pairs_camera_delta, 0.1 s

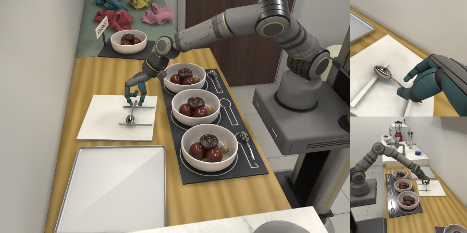R -132 -46 1052, -2 89 46, -100 -5 6, 7, tips 13 25 104, 13 53 105, 5 37 62. Base. Camera 697, 0 -77 -64

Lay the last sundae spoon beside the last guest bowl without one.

position x=-1 y=+2 z=-1 rotation rx=+0.3 ry=+0.0 rz=+0.0 grip=-1 thumb thumb_x=+0 thumb_y=+1 thumb_z=+0 index index_x=+0 index_y=+0 index_z=+0 middle middle_x=+0 middle_y=+0 middle_z=+0 | base forward=+0 left=+0 turn_left=+0.0
